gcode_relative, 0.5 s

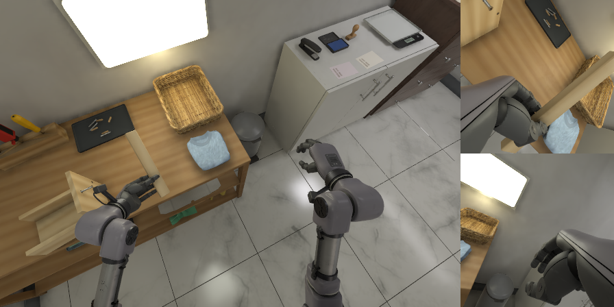R 470 -227 1023, 38 19 -90, 91 6 40, 23, tips 15 28 124, 22 66 125, 5 66 125, -11 40 66, -27 38 60. L 423 257 955, 64 -70 -31, -30 -60 74, 8, tips 16 -36 124, 22 -60 126, 5 -59 124, -12 -58 122, -30 -56 109. Base. Head 0 66. Camera 220 0 1608, 41 0 -91, 0 -100 0

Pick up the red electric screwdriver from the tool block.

T1 G91 G1 X0.0 Y0.0 Z0.0 A0.0 B0.0 C0.0 S24.0
T2 G91 G1 X39.0 Y9.1 Z72.7 A28.1 B-6.2 C-12.8 S0.0
